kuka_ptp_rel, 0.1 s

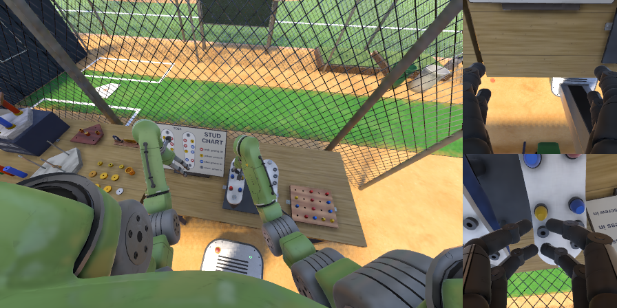R joints -31 7 21 88 119 142 72, 479 15 223, 14 -2 -99, 15 99 0, 16, tips 19 -16 144, 18 15 144, -18 8 145, -18 -10 145. L joints 26 -31 77 70 68 -158 133, 397 352 286, 0 0 -100, 0 -100 0, 126, tips 18 74 147, 18 -74 147, -18 -74 147, -18 74 147. Torso joints 822. Base. Camera 104 14 917, 56 10 -83, 18 -98 0

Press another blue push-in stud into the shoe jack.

R: PTP_REL {A1 1.95, A2 -3.05, A3 3.03, A4 1.93, A5 -2.10, A6 2.71, A7 -4.55}
R: GRIP(21.5)
R: SET_middle({middle_x 0.0, middle_y 1.2, middle_z -0.3})
L: PTP_REL {A1 -0.02, A2 -0.05, A3 0.04, A4 0.03, A5 0.00, A6 -0.01, A7 0.03}
